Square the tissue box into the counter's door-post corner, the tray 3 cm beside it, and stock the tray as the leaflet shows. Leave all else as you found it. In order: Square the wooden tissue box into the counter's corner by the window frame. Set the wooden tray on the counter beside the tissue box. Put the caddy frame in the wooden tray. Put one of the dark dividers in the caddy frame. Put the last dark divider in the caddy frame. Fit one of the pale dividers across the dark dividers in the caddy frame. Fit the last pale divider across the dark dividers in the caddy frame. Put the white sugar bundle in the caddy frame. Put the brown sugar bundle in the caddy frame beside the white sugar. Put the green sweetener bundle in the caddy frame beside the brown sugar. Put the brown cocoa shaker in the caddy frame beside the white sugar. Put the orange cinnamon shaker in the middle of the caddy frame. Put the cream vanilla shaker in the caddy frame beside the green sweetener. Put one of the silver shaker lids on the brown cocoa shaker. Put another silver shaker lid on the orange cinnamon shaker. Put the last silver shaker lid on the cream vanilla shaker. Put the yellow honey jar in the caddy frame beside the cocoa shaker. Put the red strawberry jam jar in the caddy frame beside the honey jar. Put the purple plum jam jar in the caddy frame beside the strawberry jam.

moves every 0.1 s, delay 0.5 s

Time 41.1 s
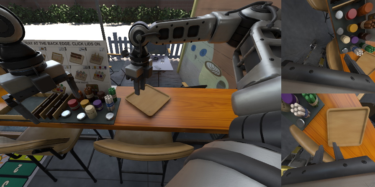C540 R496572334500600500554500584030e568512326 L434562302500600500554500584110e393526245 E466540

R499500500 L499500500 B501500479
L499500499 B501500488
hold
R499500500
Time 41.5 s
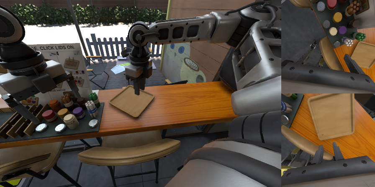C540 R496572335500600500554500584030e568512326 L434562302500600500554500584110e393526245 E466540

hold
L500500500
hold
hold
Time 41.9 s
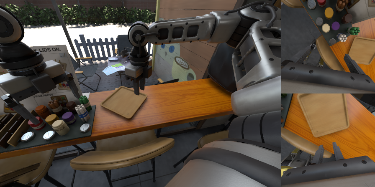C540 R496572334500600500554500584030e568512326 L434562302500600500554500584110e393526245 E466540

R498502507 L506502506500500500460e505495505
R496504515 L514504512500499500460e511491511
R495507524500499500500 L523507521500499500460e520492520
R493509531500498500500 L530509528500499500460e527496525
R491510536500498500500 L534511531500499500465
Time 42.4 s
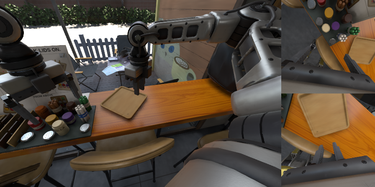C540 R496572335500600500554500584030e567512326 L434562301500600500554500584110e393526245 E466540

R491512538 L535513532500498500500
R491516537500498500500 L533519530
R491520534 L529527527501498500500
R492525530501498500500 L523536522
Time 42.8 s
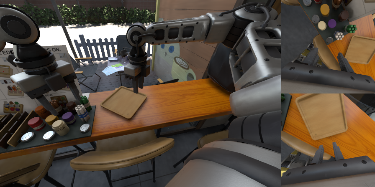C540 R494574340500600500554500584030e565512328 L439564307500600500553500585065e397523250 E466540

R493528525 L517542516501499500500
R495527519501499500500 L512543512501499500500
R496524514500499500500 L509540509500498500500
R498519509500499501500 L507530506
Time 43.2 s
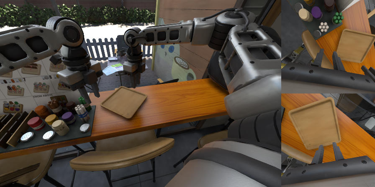C540 R490579356500600499551500586030e557515331 L454570320500600499551501586030e413525262 E466540

R499513506 L505520504
R500507503 L502511503501500500500
R499504501 L501506501
hold
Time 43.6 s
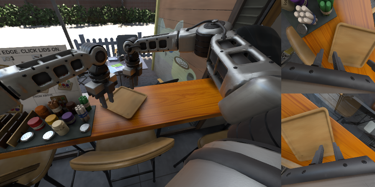C540 R487590367501600500550500587030e549521333 L462586327500600500550500587030e423534267 E466540

hold
hold
L500500500
hold
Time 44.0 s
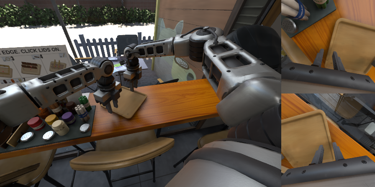C540 R487596370500600500549501587030e547524334 L464596329500600500549500587030e426539268 E466540

hold
R499504505 L499504504
R497509508 L497509508
R497511507 L498511507
R499510504 L499511503
R500507501 L500507501
R500504500 L500504500
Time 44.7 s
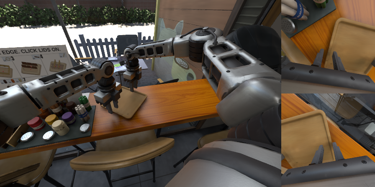C540 R487597370500600500549500587030e547525334 L464597330500600500549500587030e426539268 E466540

R500502500 L500502500
Re498496500
hold
R499499500500500500470 L500500500500500500470
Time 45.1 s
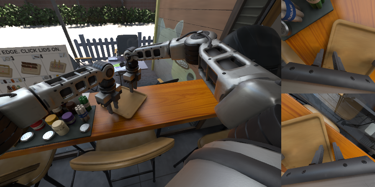C540 R486601373500600500549501587030e544527334 L463601332500600500549500587030e429542269 E466540

hold
hold
hold
hold
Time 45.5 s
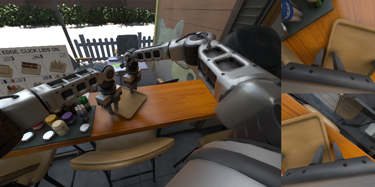C540 R486602373500600500549500587030e544527334 L463602332500600500549500587030e429542269 E466540

hold
R499491497 L501491500
R499481497 L501480499
R499470496 L502469499
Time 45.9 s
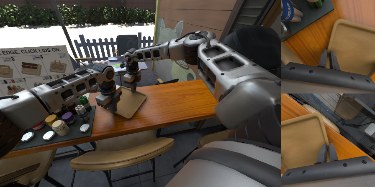C540 R486602373500600500549500587010e543527334 L463602332500600500549500587010e429542269 E466540

R500463495 L502463498
R500460495 L501461497
R498461493 L500461496
R496464488500501500500 L496463492500501500500e491478496
R492468482500503500500 L490467487500503500500
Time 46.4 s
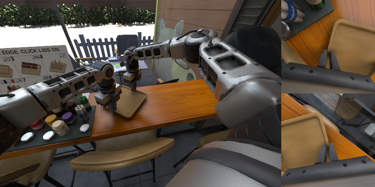C540 R486599373500600499549501587010e544525334 L463599331500600500549500587010e428541268 E466540

R488477471500506500500e502484496 L481477480500507500500
R484486463500509499500 L473487474499510500500
R482494459500510499500 L470494471499511500500
R481497458500510500500 L470497470499510500500
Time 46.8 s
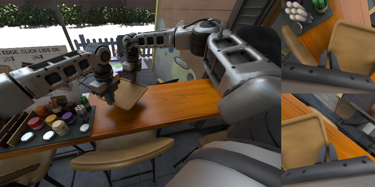C540 R486583371500600500549500587010e547519333 L463583330500600500549500587010e426533268 E466540

R481498457500510500500 L470498470500510500500
R480497457500510500500 L470498471500510500500
R479497457500510500500 L470498471499510501500
R480498457500510500500e483488496 L470498471499511501500
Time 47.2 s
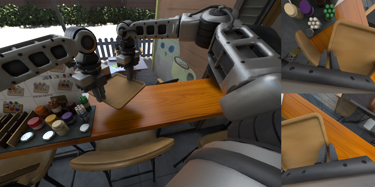C540 R483574363500600500555500583010e548513331 L457574323500600501555499584010e414528263 E466540

R480498457500510500500e481487495 L471498472500511500500
R480498458500509500500e479489495 L472498473500510500500
R483498465500508500500e481491495 L478498477499508501500
R488498474499506500500 L484499484499506501500
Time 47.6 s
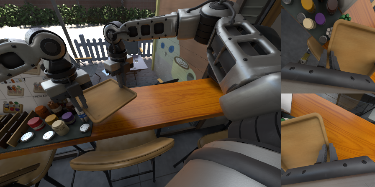C540 R475573344500600500569500572010e545510330 L442573309501600501568499573010e399530252 E466540

R492498484 L491499491500504501500
R495499490500502500500 L496499495
L499499498500501500500
hold
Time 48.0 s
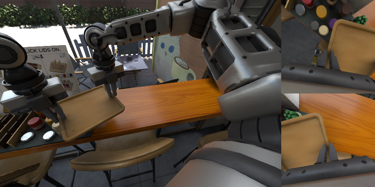C540 R467572326500600501579500561010e538505329 L430572297501600501579499562010e388531239 E466540

L501499500
hold
hold
B500500502
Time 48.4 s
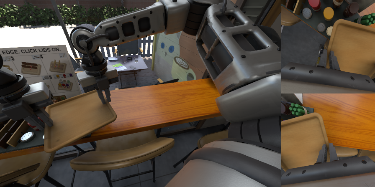C540 R463572319500600500583500556010e534503328 L424572292500600500582500557010e384531233 E466540

B500500507
B500500516
B500500524
R498499498 B500500532
B500500540
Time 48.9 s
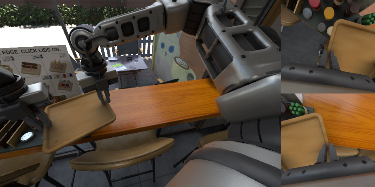C540 R463572318500600500583500556010e533503327 L424572292501600500583499556010e384531233 E466540

R498499499 L501499500 B500500547
R498499499500499500500 B500500554
L501499500 B500500560
R498498498 B500500565
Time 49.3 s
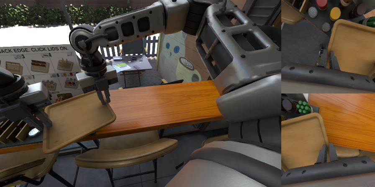C540 R463572318500600500583500556010e535503327 L424572292501600500583499556010e384531234 E466540

B500500570
L501499500 B500500574
L501499500500500501500 B500500578
B500500580
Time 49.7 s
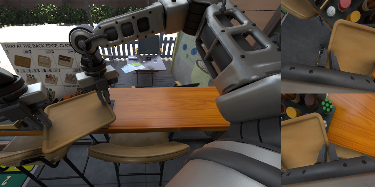C540 R463572318500600500583500556010e536503327 L424572292501600500582499557010e384531235 E466540

B500500582
B500500583
B500500583
B500500582
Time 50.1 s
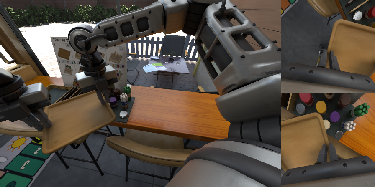C540 R463572318500600500583500556010e536503326 L424572291501600500582499557010e384531236 E466540

B500500580
B500500578
B500500575
B500500571
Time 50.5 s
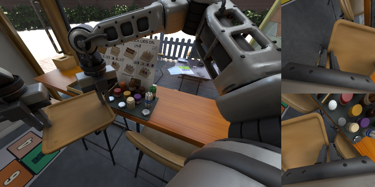C540 R463572318500600500583500556010e536503326 L424572291500600500582500557010e385531236 E466540

R499499499 B500500566
B500500560
B500500554
B500500548
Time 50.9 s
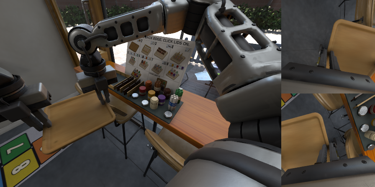C540 R463572318500600500583500556010e536503326 L424572291500600500582500557010e385531236 E466540

L502499501 B500500541
B500500533
R500499499 B500500525
B500500517
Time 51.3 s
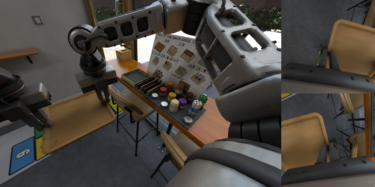C540 R463572318500600500583500556010e535503327 L424572291500600500582500557010e384531235 E466540

L502499502 B500500508
hold
L502499501
R499499499
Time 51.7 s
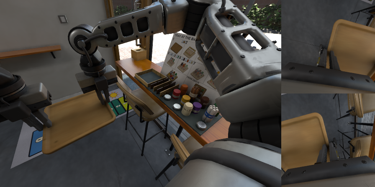C540 R463572318500600500583500556010e534503327 L424572292500600500582500557010e384531234 E466540

R499499499500500500500
hold
hold
R500500500 L500500500
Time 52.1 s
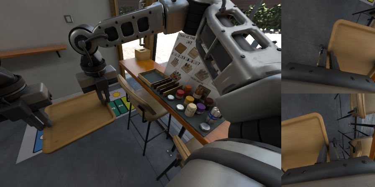C540 R463572318500600500583500556010e533503327 L424572292500600500582500557010e384531233 E466540

B503500500
B509500499
B515500499
B521500498
B527500498
B533500498
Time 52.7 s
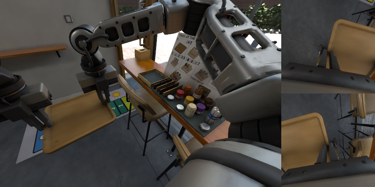C540 R463572319500600499583500556010e533503328 L424572292501600500582499557010e384531233 E466540

B538500497
B543500497
B547500496
B551500496
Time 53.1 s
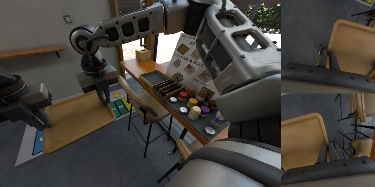C540 R463572319500600500583500556010e534504327 L424572292501600501582499557010e385531232 E466540

B556500496
B560499496
B563499495
B566500495
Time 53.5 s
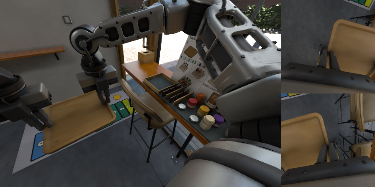C540 R463572319500600500583500556010e533504328 L424572292501600501582499557010e384531233 E466540

B568500495
B570500495
B572499494
B574499494
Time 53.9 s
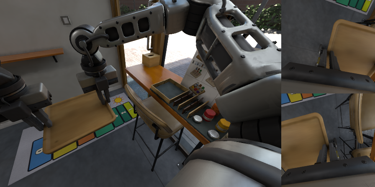C540 R463572319500600500583500556010e535504325 L424572292501600501582499557010e386531230 E466540

B574500494
B574500495
B574500495
B573499494
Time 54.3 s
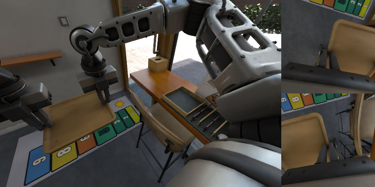C540 R463572319500600500583500556010e535504325 L424572292501600501582499557010e386531229 E466540

B571499494
B569500495
B567500495
B565500495
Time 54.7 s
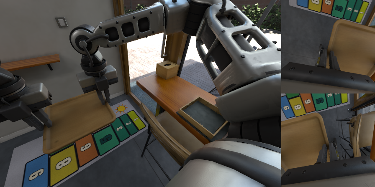C540 R463572319500600499583500556010e536504324 L424572292501600501582499557010e386531229 E466540

B562500495
B558500496
B554500496
B549500496
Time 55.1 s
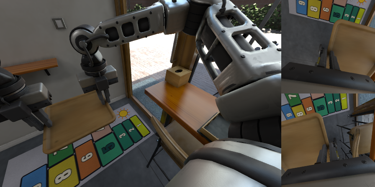C540 R463572318500600499583501556010e535504325 L424572292501600501582499557010e386531230 E466540

B545499496
B540499497
B535500498
B529500498
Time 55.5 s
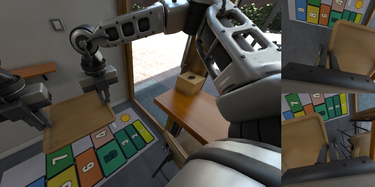C540 R463572318500600499583500556010e534504327 L424572292501600500582499557010e384531233 E466540

B524500498
B518500499
B512500499
B506500499
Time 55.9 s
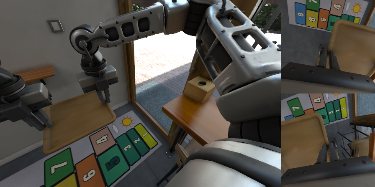C540 R463572318500600499583501556010e534504326 L424572292501600500582499557010e385531231 E466540

hold
hold
hold
hold
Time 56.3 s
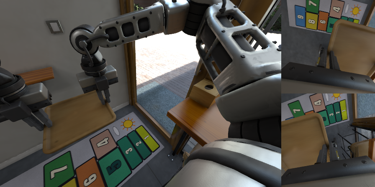C540 R463572318500600499583500556010e534504327 L424572292501600500582499557010e385531232 E466540

R500500500500500500500 L500500500500500500500
B500500498
B500500493
B500500486
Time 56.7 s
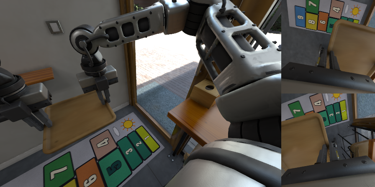C540 R463572318500600499583500556010e533504328 L424572292501600501582499557010e384531233 E466540

B501500478
B501500471
B501500464
R501500500 L501500501 B501500458
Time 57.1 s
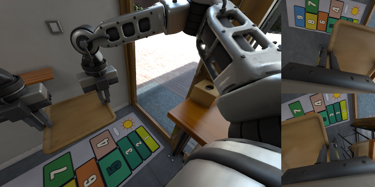C540 R463572318499600499583501556010e534504328 L424572292501600501582498557010e384532232 E466540

B501500452
B501500446
R500499500 B501500440
B501500435
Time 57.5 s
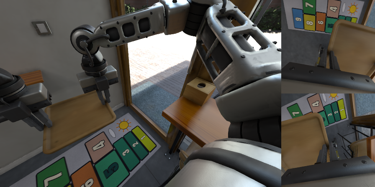C540 R463572318499600499583501556010e534504328 L424572292501600501582499557010e384532233 E466540

R501499500 B501500431
B501500427
B502500424
L500499500 B502500421
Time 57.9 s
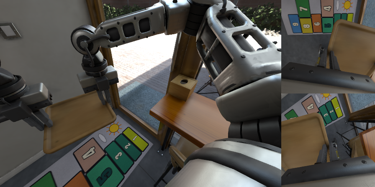C540 R463572319499600499583501556010e532504328 L424572292501600501583499556010e384532230 E466540

B502500419
B501499417
B501499416
L501499500 B502500415
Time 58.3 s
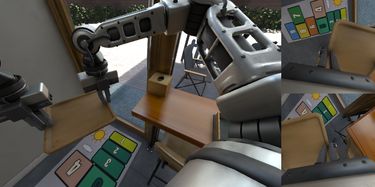C540 R463572319499600499583501556010e531504329 L424572292501600501583498556010e384532229 E466540

L500499500499500501500 B502500415
B502500416
B501500418
L501500500500500501500 B501500421
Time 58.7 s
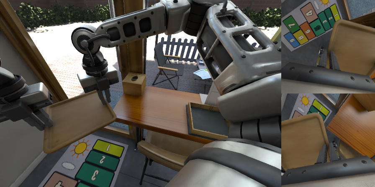C540 R464572319499600499583501556010e534504328 L424572292501600501583499556010e384532233 E466540

L500500499 B502500423
B502500426
B501500430
B501500435
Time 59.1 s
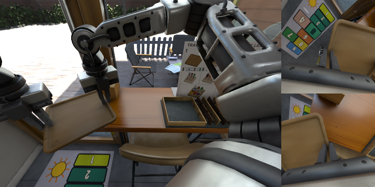C540 R464572319499600499583501556010e531504329 L424572292501600500583499556010e384531229 E466540

B501500439
B501500445
B501500451
B501500457
